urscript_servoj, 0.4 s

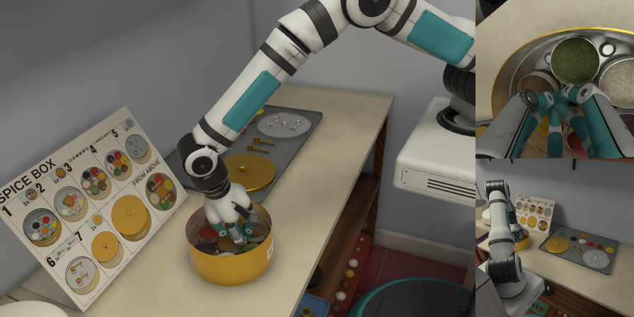R joints -48 49 85 -5 64 33, 436 385 57, -14 -28 -95, 93 28 -22, 3, tips 0 -9 147, 14 -3 145, 4 5 146, -7 11 145, -10 -3 147. Torso joints 658. Base. Camera 1 960 708, 51 -68 -53, -83 -55 -9
servoj([-0.8342, 0.8527, 1.4780, -0.0900, 1.1192, 0.5698])
rq_move(250)
set_thumb([0.000, -0.009, 0.147])
set_index([0.014, -0.003, 0.145])
set_middle([0.004, 0.005, 0.146])
set_ring([-0.007, 0.011, 0.145])
set_little([-0.010, -0.003, 0.147])
set_torso([0.658])
set_base([0.000, 0.000, 0.0000])

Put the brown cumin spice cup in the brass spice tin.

servoj([-0.8342, 0.8581, 1.4759, -0.0899, 1.1152, 0.5697])
rq_move(246)
set_thumb([0.000, -0.010, 0.147])
set_index([0.015, -0.003, 0.145])
set_middle([0.004, 0.006, 0.145])
set_ring([-0.007, 0.012, 0.145])
set_little([-0.011, -0.003, 0.147])
set_base([0.000, 0.000, 0.0001])
